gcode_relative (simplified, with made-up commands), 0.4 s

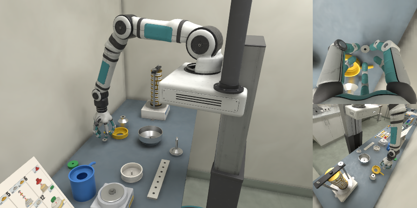R 609 -50 59, 0 0 -100, 80 -60 0, 51, tips 0 -33 146, 31 -10 146, 20 27 146, -19 27 147, -31 -11 146. Base. Camera -96 858 749, 35 -84 -41, -92 -39 1

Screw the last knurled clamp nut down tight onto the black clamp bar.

G91 G1 X1.5 Y-1.0 Z-32.3 A-0.1 B-0.3 C0.8 S39.1
M100 (thumb) 0.0 5.3 0.3
M100 (index) -5.1 1.7 0.0
M100 (middle) -2.8 -4.9 0.1
M100 (ring) 3.9 -5.0 0.1
M100 (little) 5.2 1.5 0.1
